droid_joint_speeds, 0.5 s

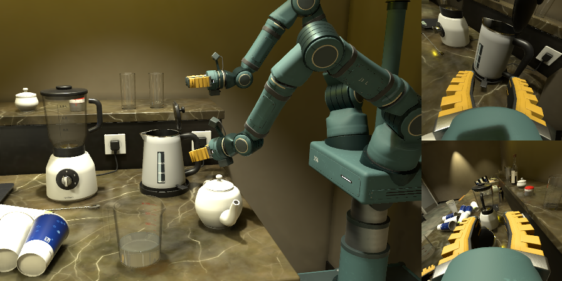R joints -33 23 -52 127 -19 -55 9, 614 -285 381, 100 -1 -7, -1 -100 0, 42. L joints 0 52 10 112 135 37 -4, 607 -61 177, 58 -74 -35, -77 -64 7, 54. Torso joints 187. Camera 810 1168 533, -18 -95 -25, -98 18 1

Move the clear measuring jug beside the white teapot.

[0.04, -0.03, -0.01, -0.03, -0.06, 0.02, 0.03, 0.54, 0.27, -0.37, 0.14, -0.12, -0.34, -0.71, 0.57, 0.49, 0.000]
